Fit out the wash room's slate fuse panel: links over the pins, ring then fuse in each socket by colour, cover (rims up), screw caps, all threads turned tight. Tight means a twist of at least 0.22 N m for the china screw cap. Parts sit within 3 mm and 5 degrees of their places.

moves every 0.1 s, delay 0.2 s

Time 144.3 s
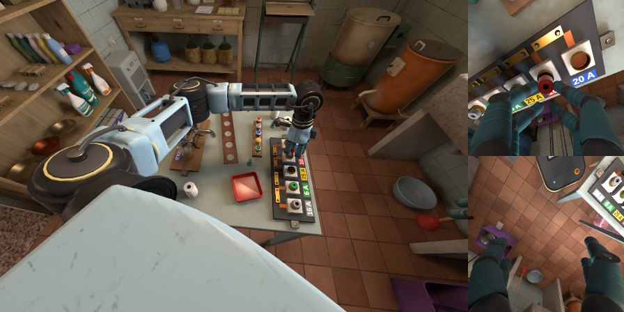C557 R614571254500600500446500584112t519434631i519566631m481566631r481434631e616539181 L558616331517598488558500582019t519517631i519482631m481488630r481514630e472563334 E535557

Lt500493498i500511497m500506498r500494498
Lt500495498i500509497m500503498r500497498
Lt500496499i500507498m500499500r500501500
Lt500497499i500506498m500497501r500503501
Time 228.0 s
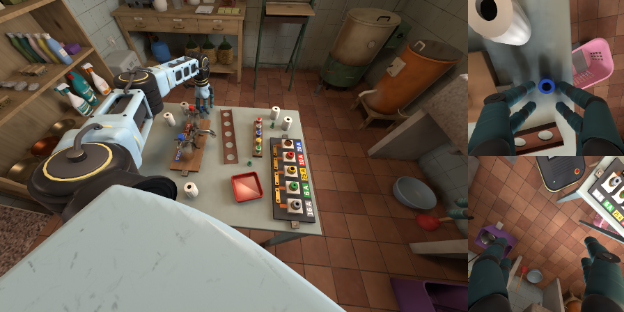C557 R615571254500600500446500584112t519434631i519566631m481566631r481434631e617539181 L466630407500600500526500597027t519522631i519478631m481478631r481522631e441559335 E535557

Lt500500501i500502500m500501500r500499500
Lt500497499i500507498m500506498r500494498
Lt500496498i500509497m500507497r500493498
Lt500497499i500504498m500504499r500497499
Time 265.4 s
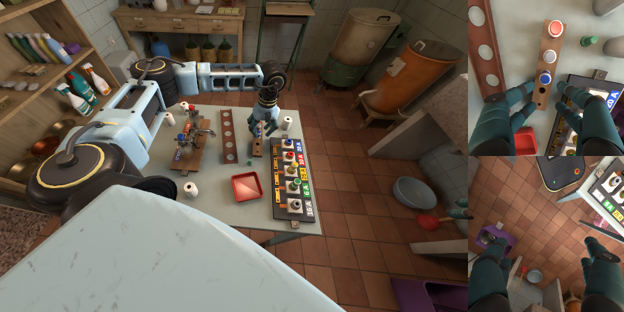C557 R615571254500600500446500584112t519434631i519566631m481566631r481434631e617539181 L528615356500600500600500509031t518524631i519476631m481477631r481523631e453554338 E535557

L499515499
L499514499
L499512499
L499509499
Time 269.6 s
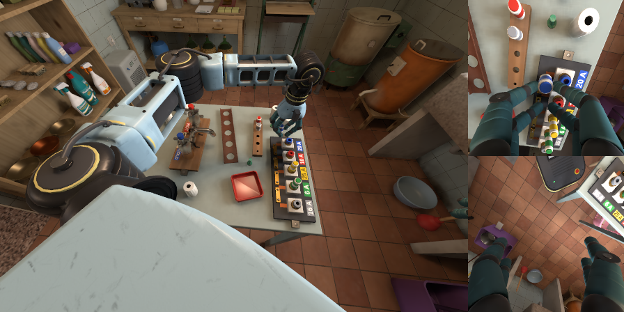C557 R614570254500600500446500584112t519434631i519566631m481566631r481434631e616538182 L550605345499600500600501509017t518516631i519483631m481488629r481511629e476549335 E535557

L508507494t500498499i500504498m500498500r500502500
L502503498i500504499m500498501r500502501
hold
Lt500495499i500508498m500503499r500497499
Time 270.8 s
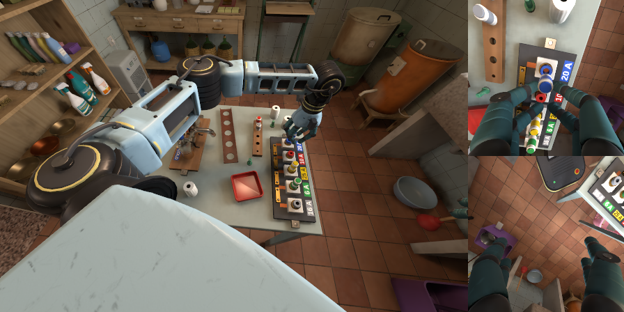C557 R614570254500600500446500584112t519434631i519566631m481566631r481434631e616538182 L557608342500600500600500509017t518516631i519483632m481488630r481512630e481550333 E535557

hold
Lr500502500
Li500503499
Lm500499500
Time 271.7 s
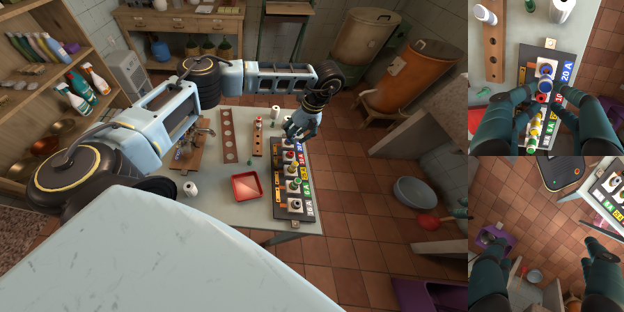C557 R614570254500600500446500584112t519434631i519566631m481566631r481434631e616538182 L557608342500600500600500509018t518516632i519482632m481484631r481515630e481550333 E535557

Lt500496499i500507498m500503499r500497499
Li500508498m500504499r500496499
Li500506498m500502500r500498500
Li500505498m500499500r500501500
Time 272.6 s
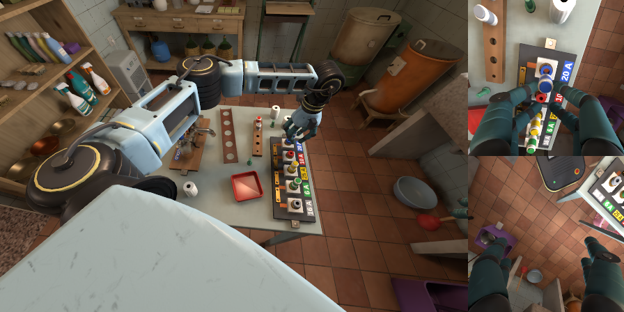C557 R614570254500600500446500584112t519434631i519566631m481566631r481434631e616538182 L557608342500600500600500509017t518516632i519482631m481486630r481513630e481550333 E535557

L498505505t500495499i500508498m500504499r500496499
L499507504t500494498i500509497m500505499r500495498
L499510502t500495498i500508497m500503499r500497499
L499511500t500496499i500506498m500499500r500501500
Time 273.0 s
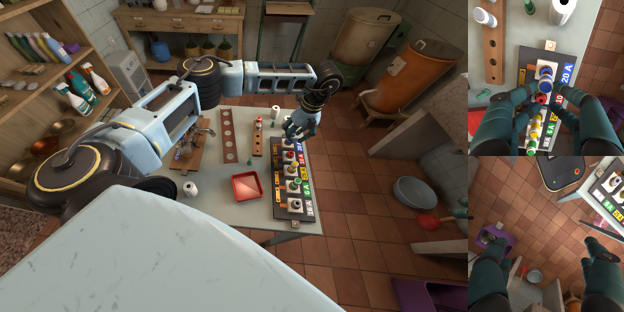C557 R614570254500600500446500584112t519434631i519566631m481566631r481434631e616538182 L557609343500600500600500509017t518516631i519483632m481487630r481512630e481551333 E535557

L498510500t500497499i500505498
L498507500m500497501r500503501
Lt500498499i500504499r500503501
hold
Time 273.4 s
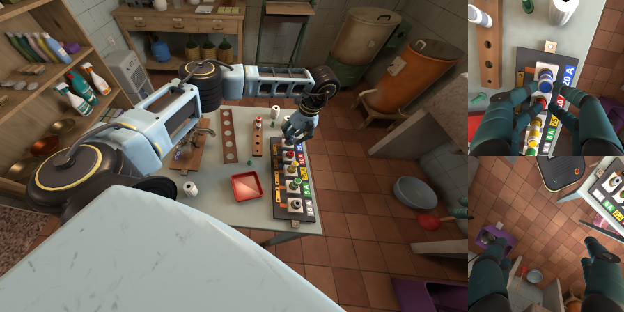C557 R614570254500600500446500584112t519434631i519566631m481566631r481434631e616538182 L557613344500600500600500509017t518516631i519483631m481487630r481512629e481552332 E535557

Lt500497499i500505498r500501500
Lt500495499i500508497m500503499r500497499
Lt500494498i500510496m500505498r500495498
Lt500497499i500505498m500502499r500498499
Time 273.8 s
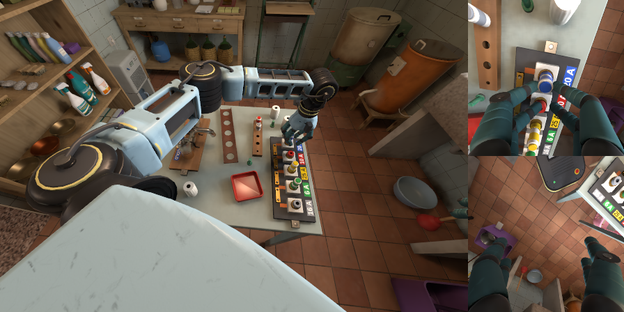C557 R614570254500600500446500584112t519434631i519566631m481566631r481434631e616538182 L557614344500600500600500509017t518516631i519483631m481486630r481514630e481553332 E535557

Lt500500499i500500501m500498501r500502501
Lt500502500i500497500m500495501r500505501
Lt500504500i500496500m500493501r500507501
Lt500507500i500493500m500491501r500509501
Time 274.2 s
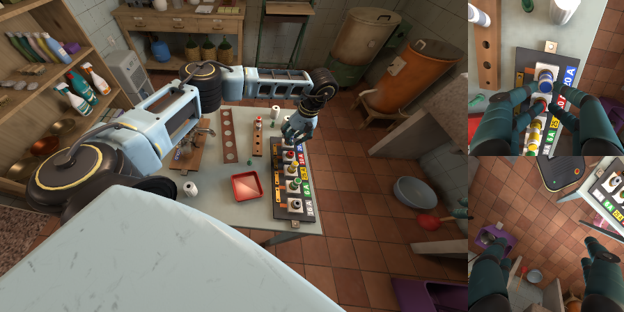C557 R614570254500600500446500584112t519434631i519566631m481566631r481434631e616538182 L557614344500600500600500509019t518517631i519482632m481487630r481513630e481553332 E535557

Li500495500r500508501
Lt500503500i500498500m500495501
hold
L499497499m500498500r500502500
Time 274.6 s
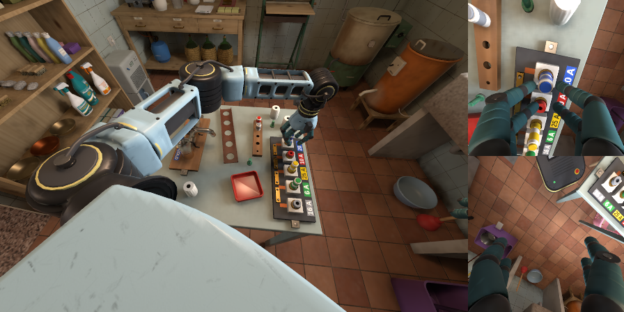C557 R614570254500600500446500584112t519434631i519566631m481566631r481434631e616538182 L557614344500600500600500509031t518523631i519476631m481479631r481521631e481553332 E535557

L499492499
L497484501m500499500
L493474504
L487469509
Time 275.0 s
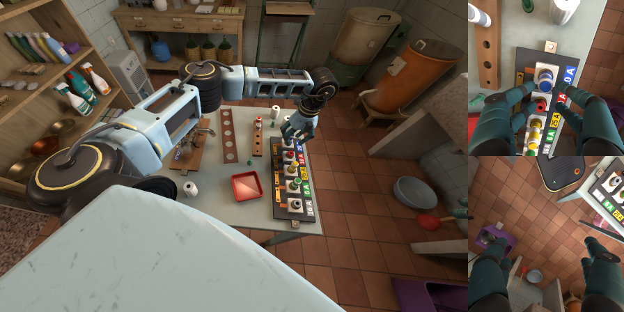C557 R614570254500600500446500584112t519434631i519566631m481566631r481434631e616538182 L557612344500600500600500509031t518524631i519476631m481477631r481523631e481552333 E535557

L478469515
L469476522
L462489527499500500500
L459504530
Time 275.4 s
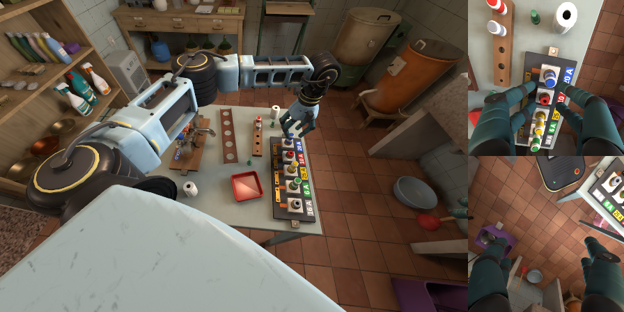C557 R614570254500600500446500584112t519434631i519566631m481566631r481434631e616538182 L552602347500600501600500509031t518524631i519476631m481477631r481523631e475547335 E535557

L458517530
L460525529
L464528525
L471525520
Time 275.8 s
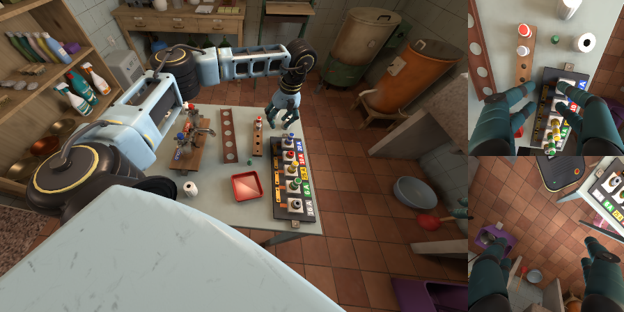C557 R615570254500600500446500584112t519434631i519566631m481566631r481434631e617538182 L539604358501600500600500509031t518524631i519476631m481477631r481523631e463549337 E535557

L479519514
L487512509
L493506504
hold
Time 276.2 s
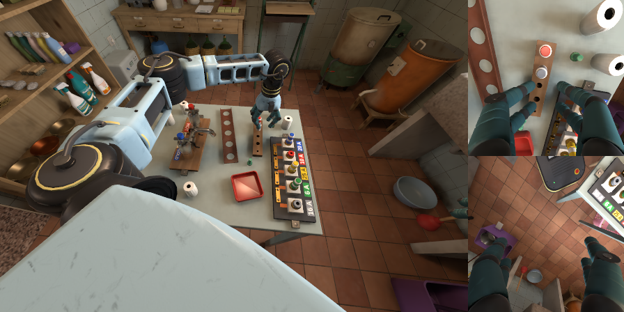C557 R615569254500600500446500584112t519434631i519566631m481566631r481434631e617538182 L529613365500600500600500509031t518524631i519476631m481477631r481523631e458552338 E535557

hold
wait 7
L500499498
hold
hold
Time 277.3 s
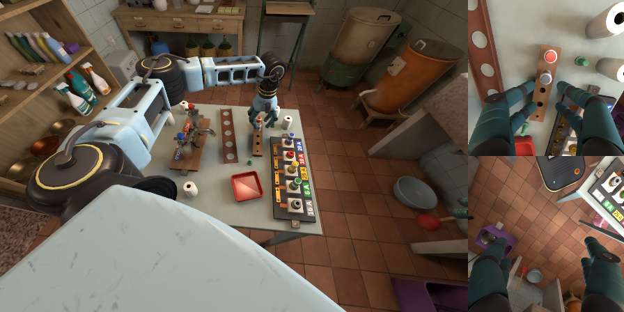C557 R614570254500600500446500584112t519434631i519566631m481566631r481434631e617538182 L529613366500600500600500509031t518524631i519476631m481477631r481523631e457552338 E535557

hold
L498503500
L498506500
L498511499
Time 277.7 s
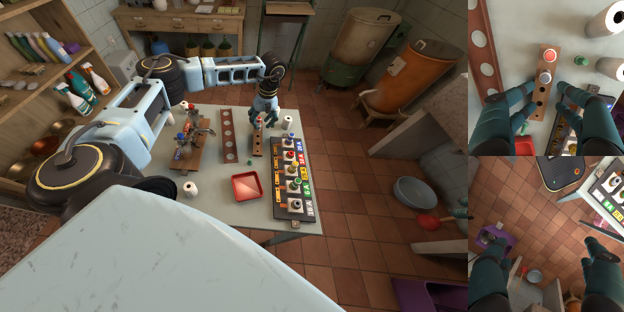C557 R614570254500600500446500584112t519434631i519566631m481566631r481434631e617538182 L529614365500600500600500509031t518524631i519476631m481477631r481523631e457552338 E535557

L499514499
L499515499
L499515499
L499512499
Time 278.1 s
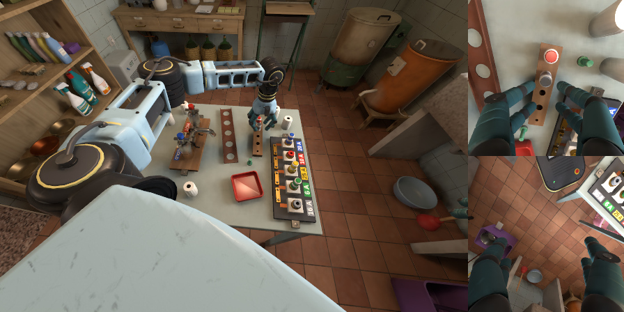C557 R615570254500600500446500584112t519434631i519566631m481566631r481434631e617538182 L529618365500600500600500509031t518524631i519476631m481477631r481523631e458554338 E535557

L499508499
L499504499
hold
hold
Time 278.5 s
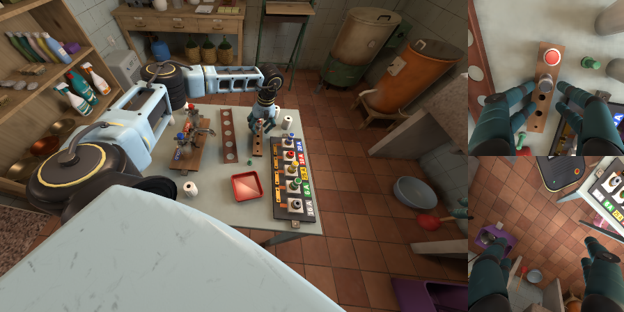C557 R614570254500600500446500584112t519434631i519566631m481566631r481434631e617538182 L529622365500600500600500509031t518524631i519476631m481477631r481523631e458556337 E535557

hold
Lt500495500i500506499m500505500r500496500
hold
Lt500495500i500506500m500505500r500496500
Lt500496500i500504500m500505500r500496500
Lt500497500i500503500m500503500r500496500
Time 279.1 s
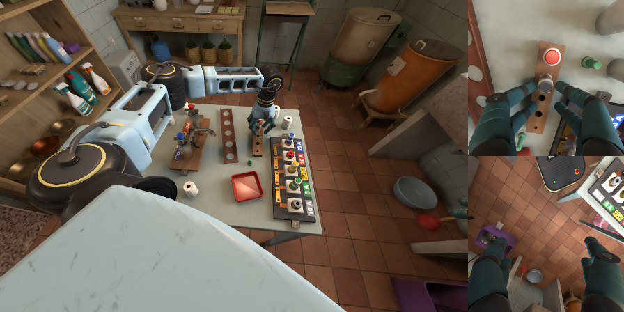C557 R615570254500600500446500584112t519434631i519566631m481566631r481434631e617538182 L529622365500600500600500509021t518519631i519481631m481481631r481520631e458556337 E535557

Lt500497499i500504499m500504499r500496499
Lt500494497i500510496m500509496r500491497
Lt500493497i500512495m500510496r500491496
Lt500492498i500513496m500509497r500492497
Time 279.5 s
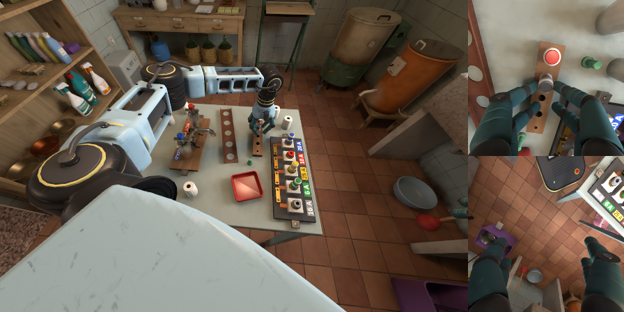C557 R614570254500600500446500584112t519434631i519566631m481566631r481434631e617538182 L529622365500600500600500509018t518517631i519483631m481485631r481516630e458556337 E535557

Li500512496
Lt500492498
L499499500t500493498m500501500r500499500
L499497500t500494498i500509497m500499501r500501501
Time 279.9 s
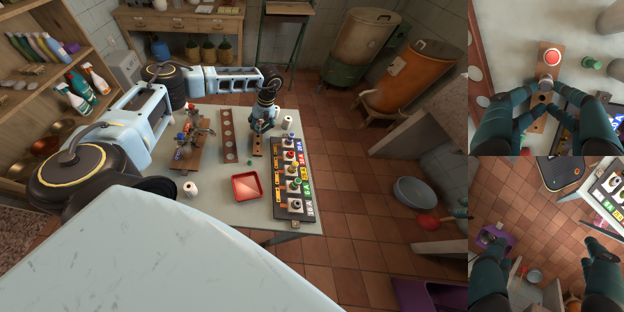C557 R614570254500600500446500584112t519434631i519566631m481566631r481434631e617538182 L529622365500600500600500509016t518516631i519484631m481494627r481508627e458556337 E535557

L499494500t500496498i500508497m500497501r500502501
L499491499t500496499i500506498m500496501r500503501
L499485499t500497499i500505498m500496501r500504501
L499481499t500496499i500507498m500498501r500502501
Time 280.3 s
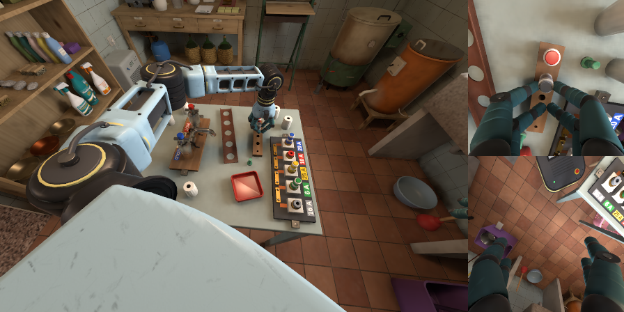C557 R614570254500600500446500584112t519434631i519566631m481566631r481434631e617538182 L529620365500600500600500509016t518516631i519484631m481492628r481510628e458555337 E535557

L499480500t500495498m500501500r500500501
L499484499t500494498i500509497m500503499r500497499
L499490499
Lm500501499r500499499
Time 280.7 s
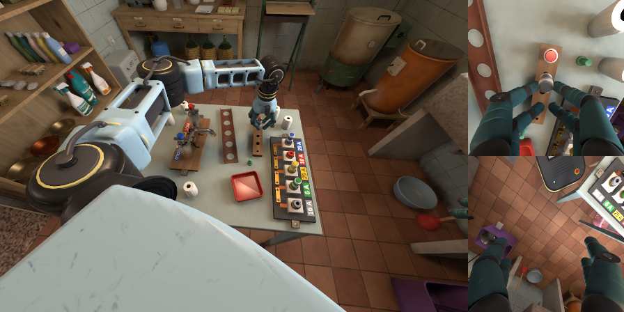C557 R614570254500600500446500584112t519434631i519566631m481566631r481434631e617538182 L529614365500600500600500509016t518516631i519483631m481491629r481511629e457553338 E535557

Lt500495499
hold
hold
L500497494t500496499i500507498m500498501r500501501
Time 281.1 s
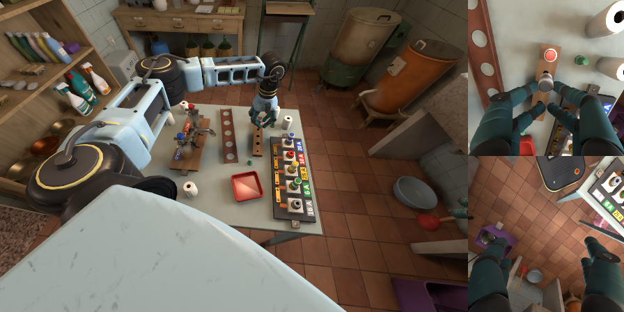C557 R615570254500600500446500584112t519434631i519566631m481566631r481434631e617538182 L529613365500600500600500509016t518516631i519483631m481492628r481510628e457552338 E535557

L502494487r500502501
L505489474t500497499i500506498m500497501r500503501
L509485462i500505498
L512481450m500498501r500502501
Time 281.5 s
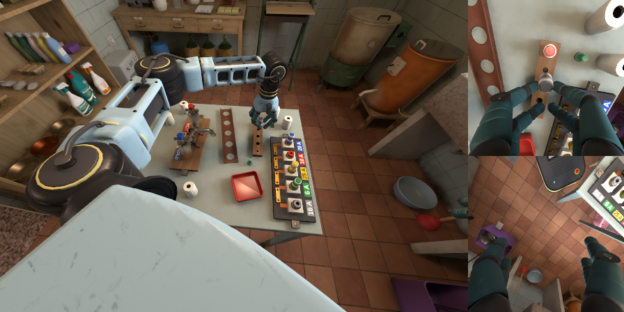C557 R614570254500600500446500584112t519434631i519566631m481566631r481434631e617538181 L530612361500600500600500509017t518516631i519483631m481490629r481511629e456552338 E535557

L515478442500500500500i500506498m500499500
L516477438t500495498i500509497m500502499r500498499e512489500
L516477436m500503499r500496499
L515478435t500494498i500510497m500504499
